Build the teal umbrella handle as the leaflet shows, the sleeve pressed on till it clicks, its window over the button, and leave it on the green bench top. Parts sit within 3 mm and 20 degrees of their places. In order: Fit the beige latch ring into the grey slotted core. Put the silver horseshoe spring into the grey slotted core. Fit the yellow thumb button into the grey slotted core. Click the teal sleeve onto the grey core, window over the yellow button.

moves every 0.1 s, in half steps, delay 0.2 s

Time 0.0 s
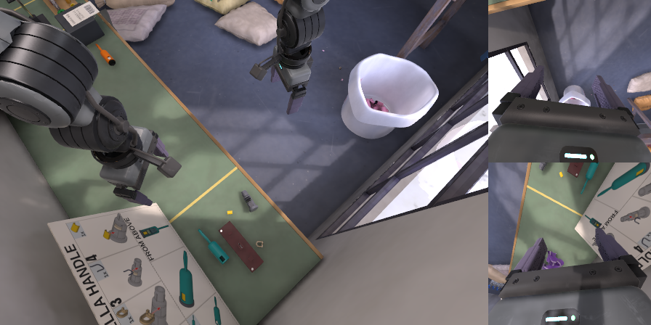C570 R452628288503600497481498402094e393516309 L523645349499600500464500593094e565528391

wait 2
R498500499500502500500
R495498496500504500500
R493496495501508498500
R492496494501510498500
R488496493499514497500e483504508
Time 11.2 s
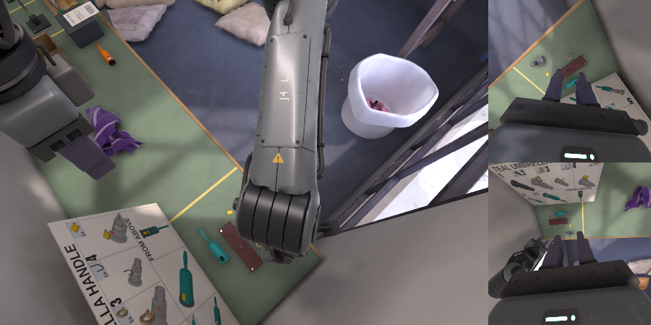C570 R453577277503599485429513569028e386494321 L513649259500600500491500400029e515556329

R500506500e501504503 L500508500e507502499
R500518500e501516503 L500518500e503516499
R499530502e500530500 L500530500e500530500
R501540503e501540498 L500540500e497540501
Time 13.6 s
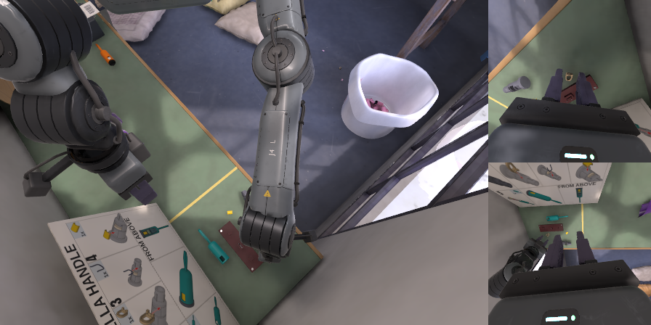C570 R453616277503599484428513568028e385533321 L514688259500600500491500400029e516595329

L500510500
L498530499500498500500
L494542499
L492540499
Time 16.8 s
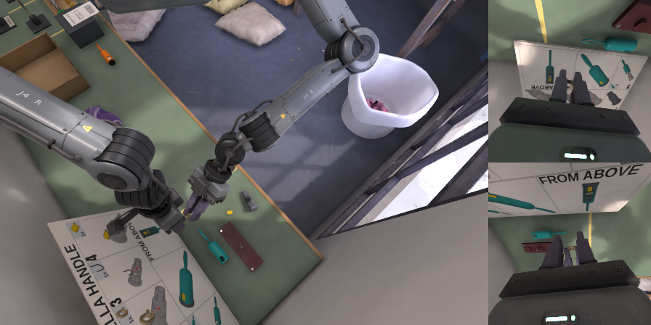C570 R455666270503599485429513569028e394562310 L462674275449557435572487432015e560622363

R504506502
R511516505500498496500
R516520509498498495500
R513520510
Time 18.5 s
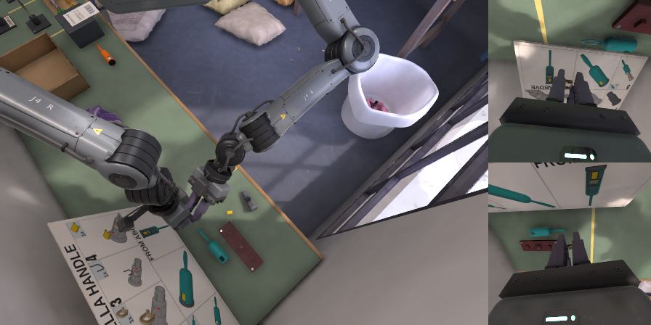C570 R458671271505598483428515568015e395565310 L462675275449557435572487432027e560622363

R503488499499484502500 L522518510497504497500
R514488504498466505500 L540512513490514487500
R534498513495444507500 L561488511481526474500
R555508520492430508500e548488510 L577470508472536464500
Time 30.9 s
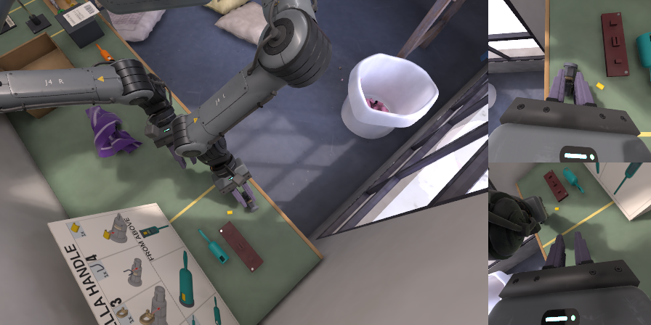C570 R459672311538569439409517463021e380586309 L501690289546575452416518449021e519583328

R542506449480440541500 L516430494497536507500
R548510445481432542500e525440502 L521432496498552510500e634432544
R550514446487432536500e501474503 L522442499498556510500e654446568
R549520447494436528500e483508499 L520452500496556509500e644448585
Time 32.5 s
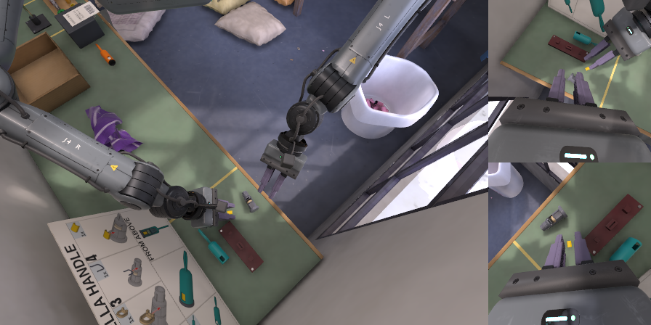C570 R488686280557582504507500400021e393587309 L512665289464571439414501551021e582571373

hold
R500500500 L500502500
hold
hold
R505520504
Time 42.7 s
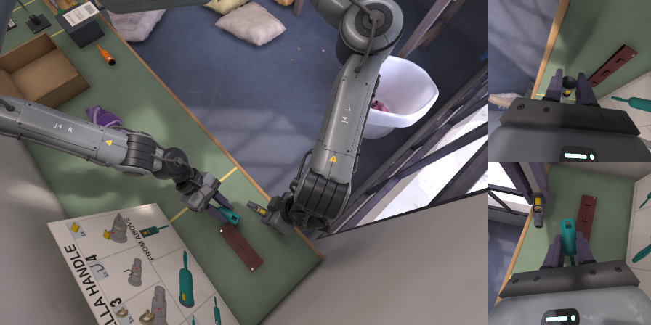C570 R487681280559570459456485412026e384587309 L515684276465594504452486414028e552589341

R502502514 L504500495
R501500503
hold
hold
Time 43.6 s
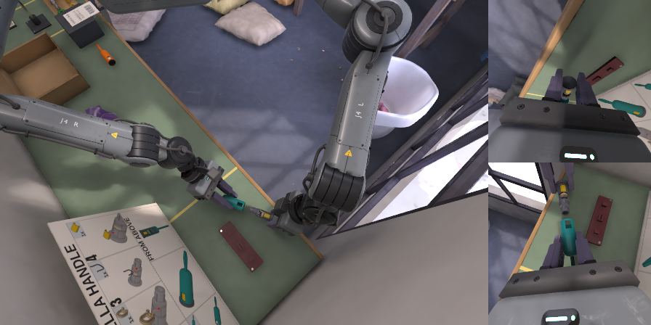C570 R490682286561569461463481409026e386588309 L517684275462592498463483409028e557591344

R542500484
R540500485
R538498484
R535498485
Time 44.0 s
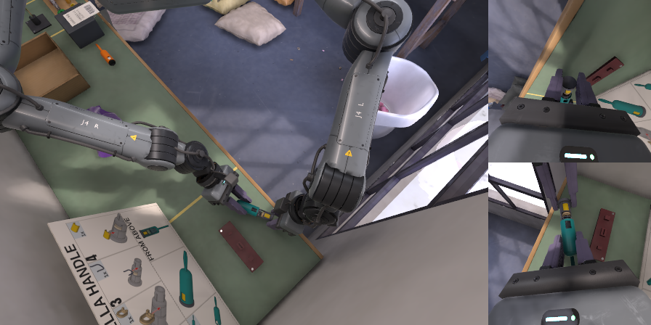C570 R500682282560569460463479409026e395590309 L518684275462592498463483409028e557591344

R527498488 L494500504
R521500492 L487500505
R518498493499500497500 L482500507
R522496490 L474500510
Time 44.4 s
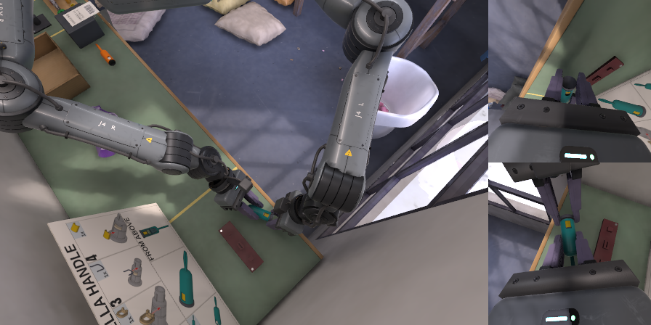C570 R507682279560569460463479409026e401592311 L517684275462593498463483409028e557591345

hold
L472498509
R520496489 L472498509503504508500
hold
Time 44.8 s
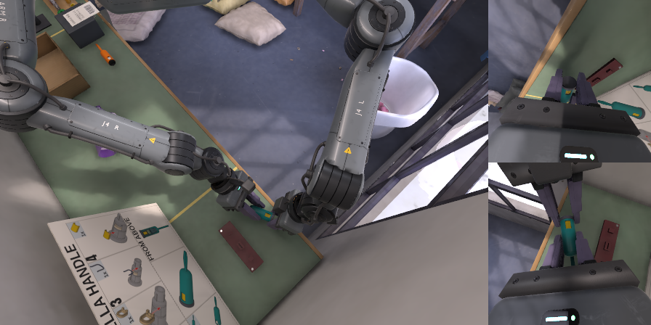C570 R508682279559570460463479409026e402592311 L518684275465593496464483408028e558591345

hold
R514496493 L479500508
R509496495 L487500505
R503496497 L496500500
R500498500 L503500499
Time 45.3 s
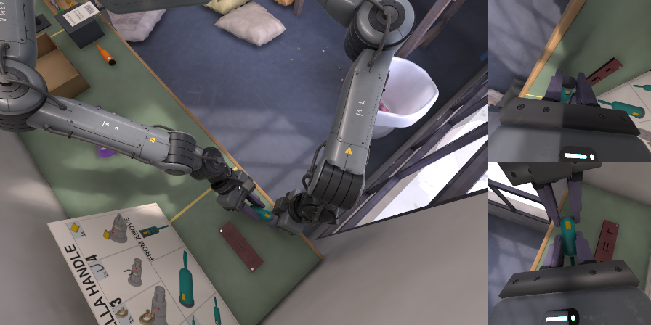C570 R508682279559570460463479409026e402592311 L518684275463593497464482408028e558591345

R497498501
L503502499
hold
hold
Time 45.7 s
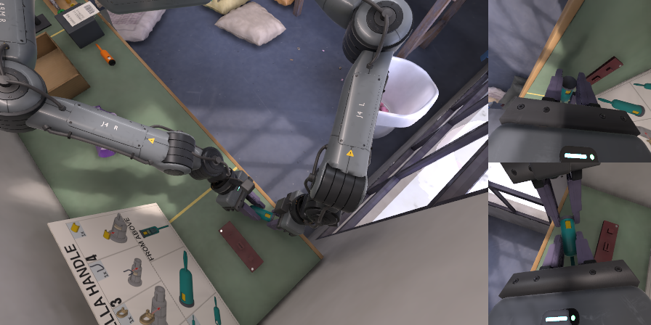C570 R508681279560569460463479410026e402592311 L518684275461592498463482409028e557591344

L500500500
hold
hold
hold
hold
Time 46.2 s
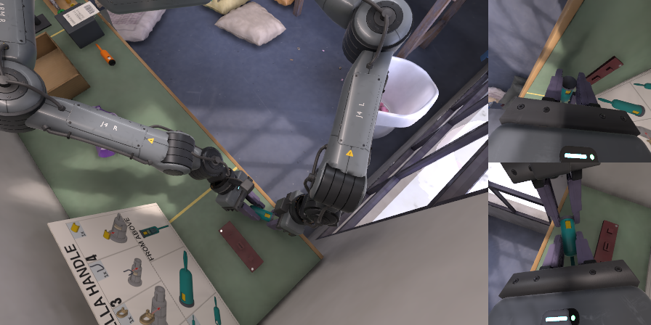C570 R508681279560569460463479410026e402592311 L518684275461592498463483409028e557591344

L500500500
hold
hold
hold
L500500500500500500514
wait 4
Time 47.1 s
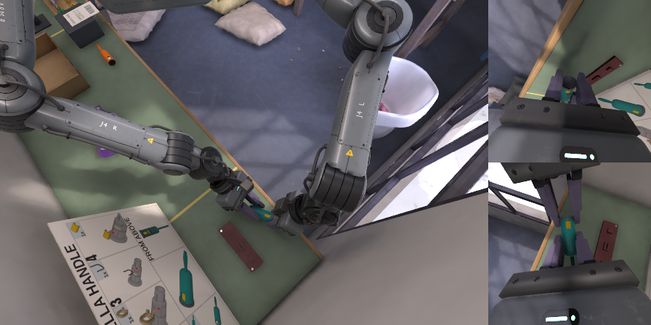C570 R508681279560569459463479410026e401592311 L518683275461592498463483409028e557591344

L500500500
L503498499
L514490498
R501504498503500499500 L527480494
R505524489513508490500 L534470493
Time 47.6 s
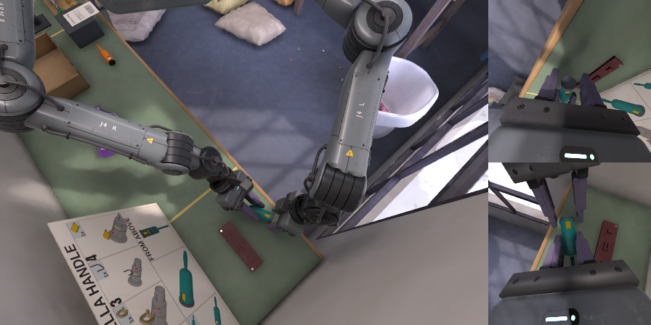C570 R508681279561568460463479410026e401592311 L518683275461592498463483409042e557591344

R509542480526516481500 L532466492
R507544484523516482500 L522464485
R503534488514510489500 L509462480
R502528495508506492500 L500468480
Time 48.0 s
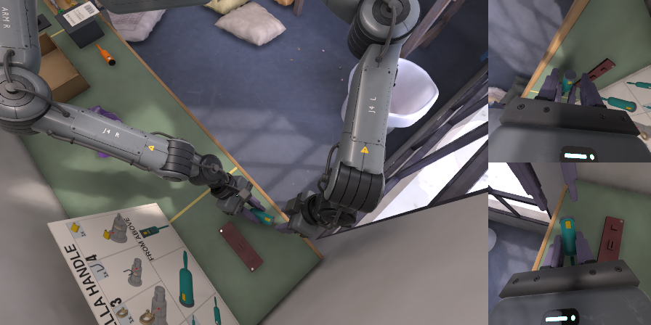C570 R509687276564568464455495411026e401601313 L525677273461592498463482409042e558586344

R502522496 L496478483503500499500
R500512500 L495490491
hold
hold
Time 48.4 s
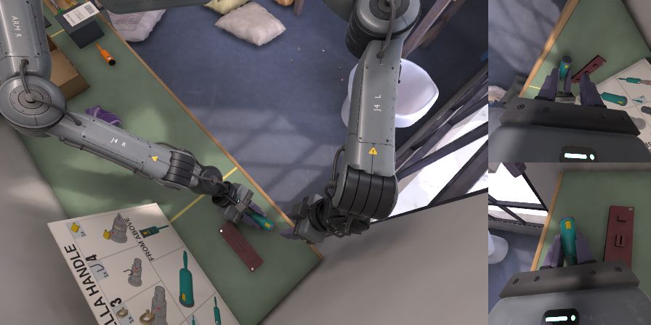C570 R510693275565567464451501413026e402605314 L525670269462592499463483408042e554583341

hold
hold
R500500500502500501516
hold
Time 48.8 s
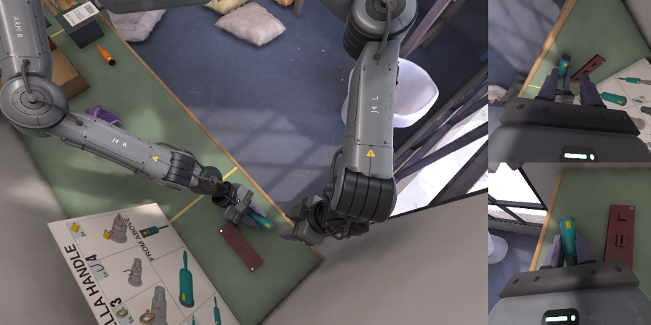C570 R509693275565567464451501413026e402605314 L525670269462592499463484408042e554583341

hold
hold
hold
hold
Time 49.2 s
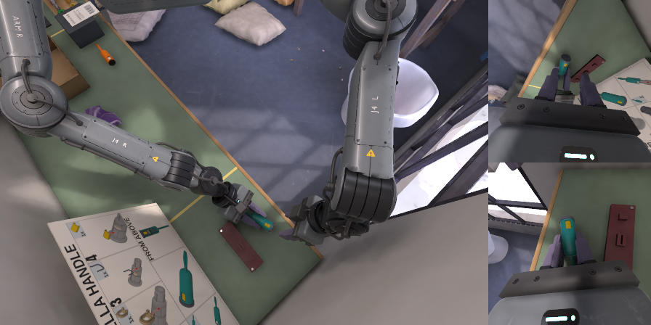C570 R509693275565567465451502413026e402605314 L525670269462592499463484409042e554583341

R500496500
R495480502
R489460506
R483450508
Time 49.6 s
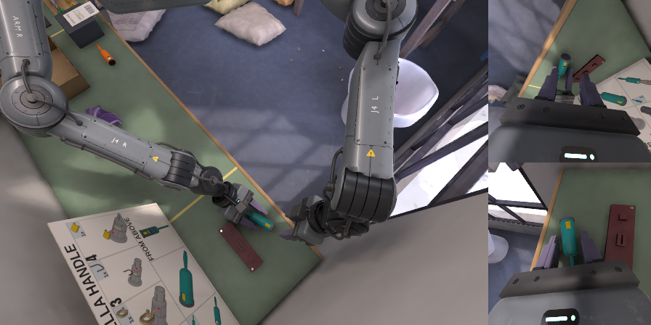C570 R509693275565567465451502413042e402605314 L525670269462592499463484408042e554583341

R478448510
R474442515
R470438518
R472448514
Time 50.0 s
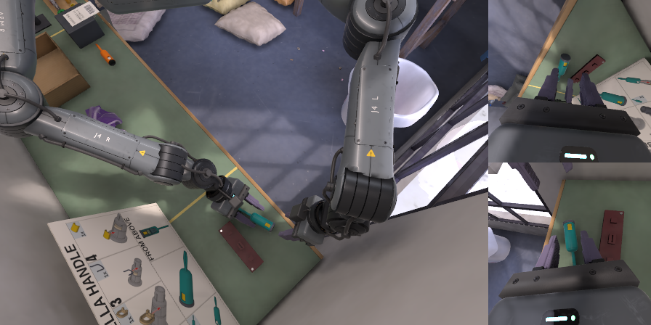C570 R506683277565567465451502413042e395598311 L525670269462592499463484409042e554583341

R480464511
R490480507
hold
hold
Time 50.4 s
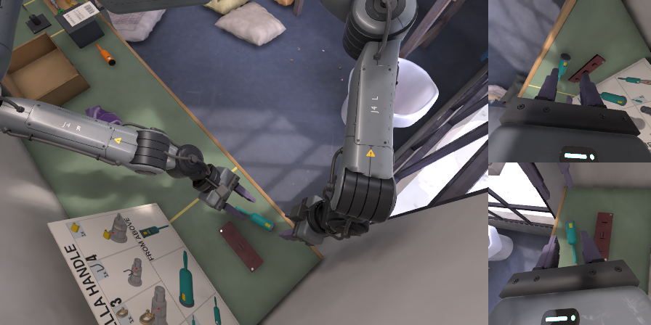C570 R500672280565567465451501413042e387590309 L525670269462592499463483409042e554583341

hold
hold
hold
hold
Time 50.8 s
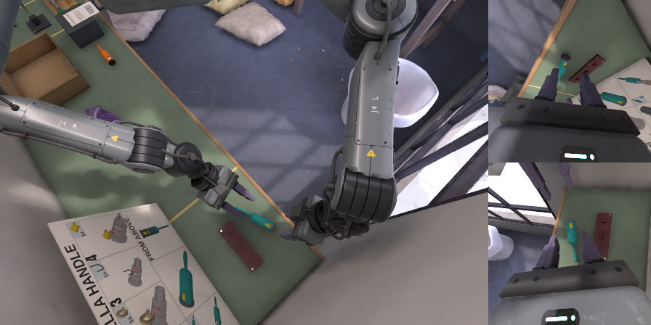C570 R500671280565567465451502413042e386590309 L525670269462592499463484408042e554583341

hold
hold
hold
hold
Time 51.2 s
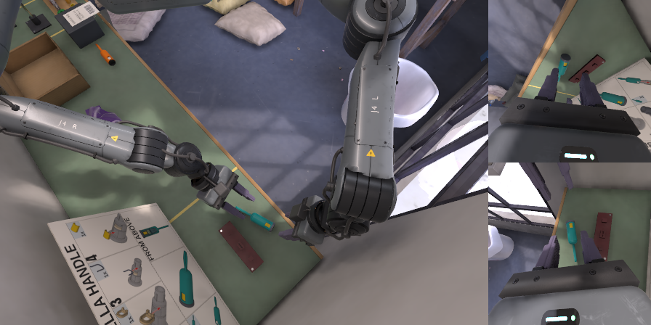C570 R500671280565567465451502413042e386590309 L525670269462592499463484408042e554583341

done
